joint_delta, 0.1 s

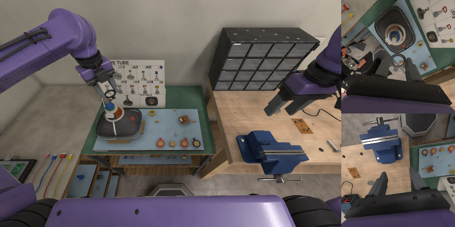R joints 155 83 58 122 -3 -150 102, 351 -349 1098, 0 0 -100, -3 100 0, 60. L joints 120 55 81 104 -26 -125 -43, 471 233 1066, 0 -1 -100, 70 -72 1, 42. Torso joints 697. Base. Camera 123 -1 1403, 58 -1 -81, -1 -100 0

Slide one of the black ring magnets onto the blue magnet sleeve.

R500501500500500499500500 L441542534478462474302490 B500500500
